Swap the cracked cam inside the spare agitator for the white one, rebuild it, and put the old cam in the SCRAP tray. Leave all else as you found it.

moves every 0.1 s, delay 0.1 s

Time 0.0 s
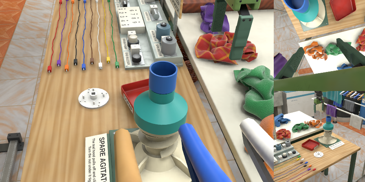C539 R547584390500600500487500599104e448499335

hold
R501500499
R502500497 B500500502
R503500494500501500500 B500500504
R504500492 B500500505
R506500489500501500500 B500500507
R507500487500502500500 B500500509
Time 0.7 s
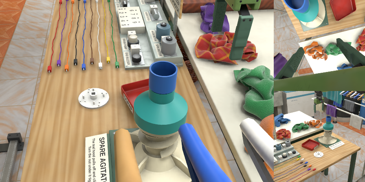C539 R547584390500600500487500599104e448499335

R508500485500502500500 B500500510
R509500482500503500500 B500500511
R511500479500503500500 B500500513
R512499477500503500500 B500500515
R513500475500503500500 B500500517
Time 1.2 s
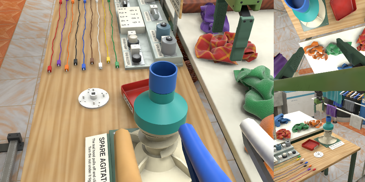C539 R547584390500600500488500599104e448498335

R515500473500503500500 B500500518
R515500472500504500500 B500500519
R516500469500504500500 B500500520
R517500468500504500500 B500500520
R517500467500505500500 B500500521
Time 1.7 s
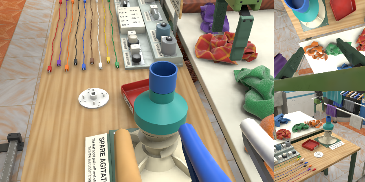C539 R547584390500600500487500599104e448498335

R518500466500505500500 B500500523
R519500464500505500500 B500500524
R519500463499504500500 B500500524
R519500462499505500500 B500500524
R519500463500505500500 B500500525
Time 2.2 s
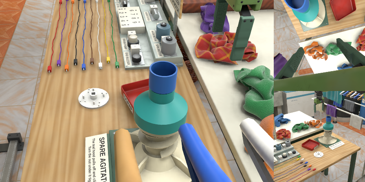C539 R547584390500600500487500599104e447498336

R520500462500505500500 B500500525
R520500462500505499500 B500500525
R520500462500505499500 B500500525
R519499462500505500500 B500500525
R520501463500505500500 B500500524
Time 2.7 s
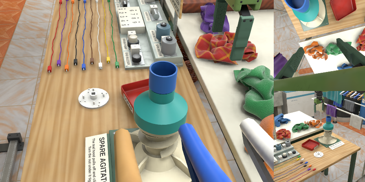C539 R547584390500600500488500599104e447498336

R519500463500505500500 B500500524
R519500464500505500500 B500500524
R518500465500504500500 B500500523
R518500466500504500500 B500500522
R517500467500504500500 B500500521
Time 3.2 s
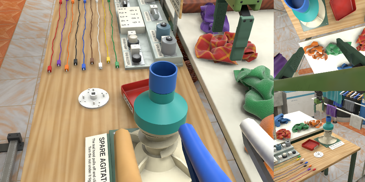C539 R547584390500600500487500599104e447498337

R516501470499504500500 B500500520
R515500471499504500500 B500500520
R514499473500504500500 B500500519
R514500474500504500500 B500500517
R513500476500503500500 B500500515
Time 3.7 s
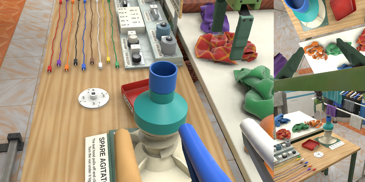C539 R547584390500600500488500599104e446498338

R512500479500502500500 B500500514
R510500481500502500500 B500500513
R508500484500502500500 B500500511
R507500485500502500500 B500500509
R506500488500502500500 B500500508
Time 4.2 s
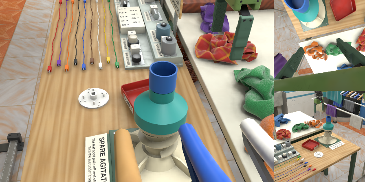C539 R547584390500600500487500599104e446498338

R505500491 B500500506
R504500494500501500500 B500500505
R502500496
R501500498
hold
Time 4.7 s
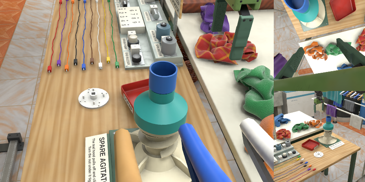C539 R547584390500600500487500599104e446498338

hold
hold
R491500497500500500496
R481501493500500500488
R469500489
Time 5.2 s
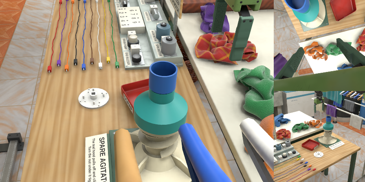C539 R544584389500600500487500599100e443495336

R462501486500500500487
R454500483
R451500482500500500489
R454503484
R462505487
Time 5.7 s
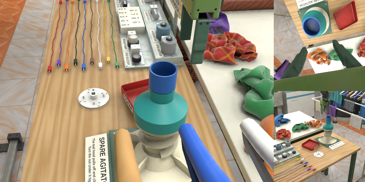C539 R525585382500600500487500599074e429482330

R477511492
R492514497
R500511500
hold
hold
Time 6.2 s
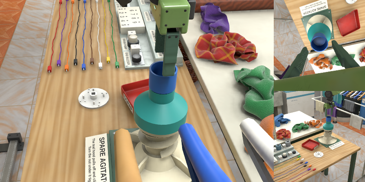C539 R514590379500600500487500599074e422478328

R500500500
R500502500
R500509500
R500517500
R500522500
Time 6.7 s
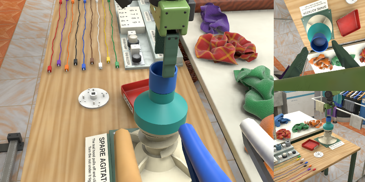C539 R514591378500600500487500599074e423478328

R500522500
R500519500
R500514500
R500507500
hold
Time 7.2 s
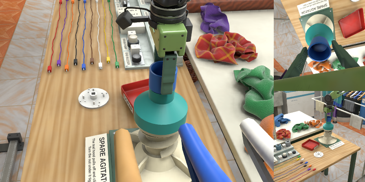C539 R514601378500600500487500599074e426481330

hold
R500500500500500500480
hold
hold
hold
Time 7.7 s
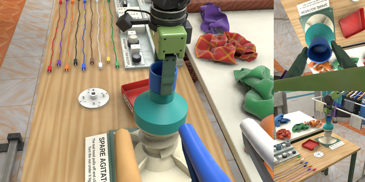C539 R514602379500600500487500599058e426481330

hold
hold
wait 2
R500489500
R498479501
R488474503
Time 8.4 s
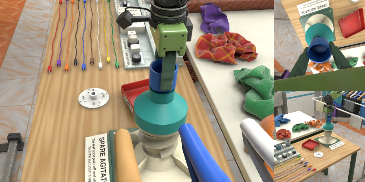C539 R514599379500600500487500599057e426481330

R476479507
R461494511
R452513514
R452531514
R455539512
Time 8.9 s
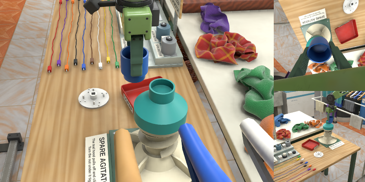C539 R497597384500600500487500599057e414474329

R459544512
R460545512
R461545511
R461545511
R460545511
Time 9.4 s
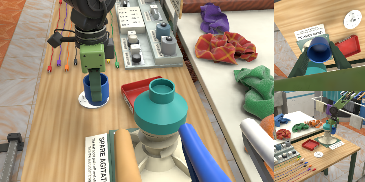C539 R473623391500600500487500599057e411476340

R460545511
R461545511
R462544511
R466544510
R473542508
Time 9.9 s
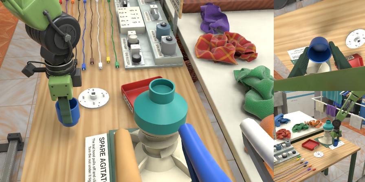C539 R453647397500600500487500599057e412484355

R484536504
R494527501
R500519500
R500514500
R500507500
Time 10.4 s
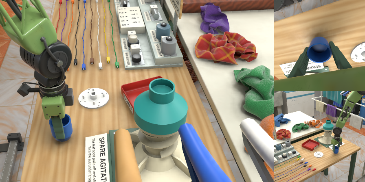C539 R448661398500600500487500599057e417492364

hold
hold
hold
R500500500500500500517
hold
hold
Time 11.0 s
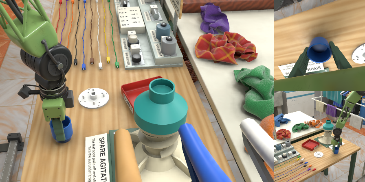C539 R449662398500600500487500599064e417492365

hold
R500495500
R500485500
R500472500
R501461499
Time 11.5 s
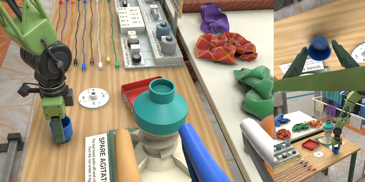C539 R448657398500600500487500599074e414488361

R511456497
R526456493
R538460489
R543461487
R545463488
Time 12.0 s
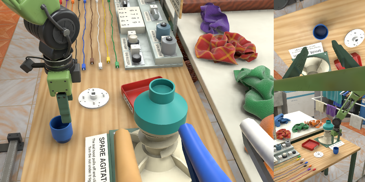C539 R458637395500600500487500599074e410479349

R545463488
R545463487
R544463487
R544463488
R544462488
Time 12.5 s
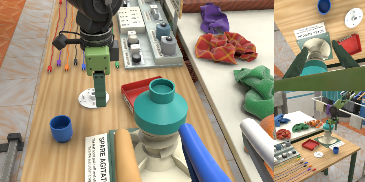C539 R484615387499600500487500599074e414476335

R546464487
R547467487
R546475487500500499497
R543486488
R532501491
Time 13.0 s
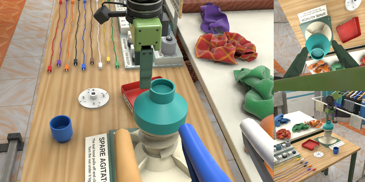C539 R506599381500600500487500599073e420477330

R516514496
R503514499
R500508501
hold
hold
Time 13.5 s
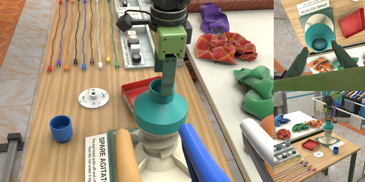C539 R514602379500600500487500599071e426481330

hold
R500507500
R499514500
R500518500
R500516500
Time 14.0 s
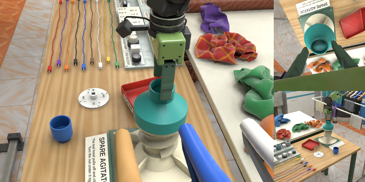C539 R514606379500600500487500599071e427482331

R500514500
R500511500
R500506500
hold
hold
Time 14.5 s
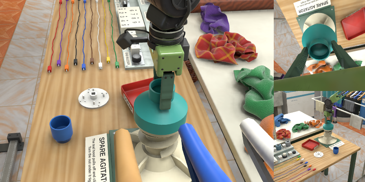C539 R514612379500600500487500599071e430484332

R500500500500500500473
hold
hold
hold
hold
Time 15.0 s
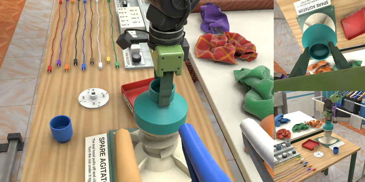C539 R514612379500600500487500599055e430484332

hold
hold
hold
R500494500
R500489500
R500483500
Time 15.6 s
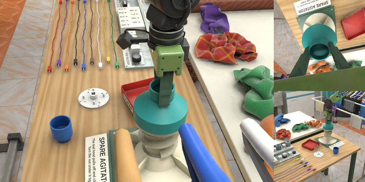C539 R514610379500600500487500599055e429483332

R500483500
R500474500
R498465500
R490463498
R479469496
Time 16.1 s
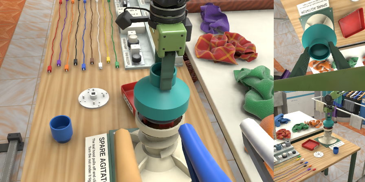C539 R514599379500600500487500599055e425480329

R462483493
R449500491
R447517491
R451528491
R456538492
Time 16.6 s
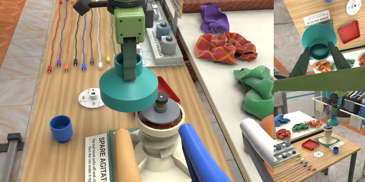C539 R494594375501600500487500599055e409470324

R459542493
R462544494
R462544493
R461544493
R462544493
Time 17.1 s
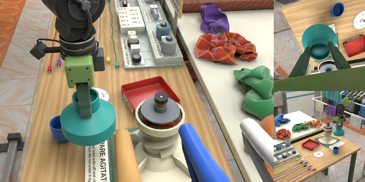C539 R470618371501600500487500599055e405470328

R462544493
R463543493
R468543495
R476541496
R486534498
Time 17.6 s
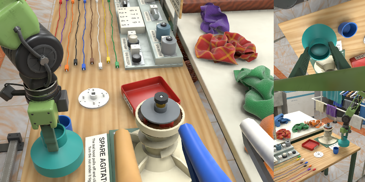C539 R452639368501600500487500599055e409474335

R495525498
R500517499
R500513500
hold
R500502500
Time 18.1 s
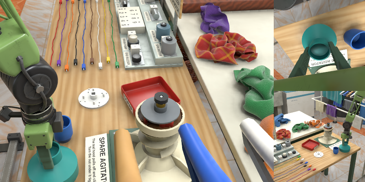C539 R449653368500600500487500599055e417481343

hold
hold
R500500500500500500517
hold
hold
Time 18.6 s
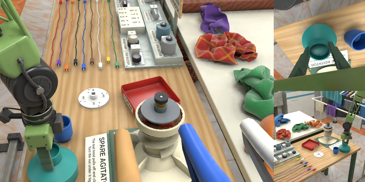C539 R449653368500600500487500599062e418481343

hold
R500498500
R500490500
R500480500
R501469500
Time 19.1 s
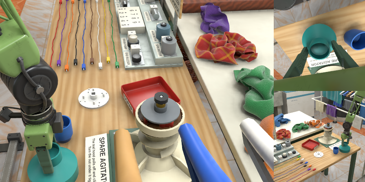C539 R449652368500600500487500599072e416480342

R504464501500501500497
R512468502500509500500
R521475504500519501495
R531476506500528501500
R538472507500534500497
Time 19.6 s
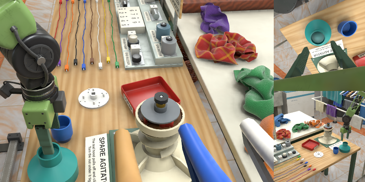C539 R454636369500600500501500600067e407472333

R544470507499538500500
R546469508500539500497
R545469508500539500500
R545469508500539499497
R543472508500538499500
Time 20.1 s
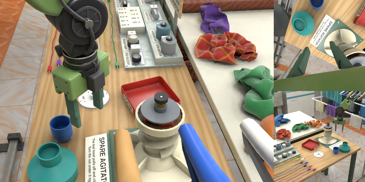C539 R478618372499600500569500572059e411472328

R540474507500538500495
R539479507500535500500
R539484508500532499493
R542488508500534499500
R543491508500535500496
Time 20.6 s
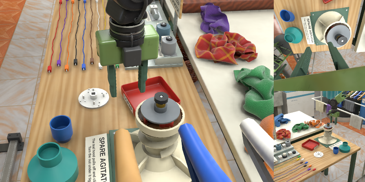C539 R500606376500600500599500515046e420477329

R536499506500530500500
R526508505500523499500
R514514502500512499500
R505517501500504500500
R500512500
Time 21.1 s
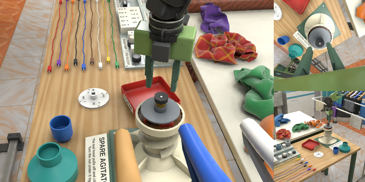C539 R514608379500600500597500474042e428483331

hold
hold
hold
R500507500
R500513500
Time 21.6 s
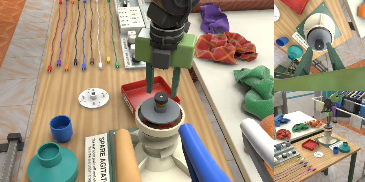C539 R514611379500600500596500474042e430484332

R500515500
R500511500
R500506500
R500503500
hold
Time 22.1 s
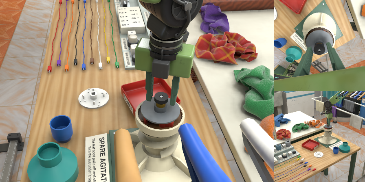C539 R514617379500600500596500474042e432486333

R500500500500500500477
hold
hold
hold
hold
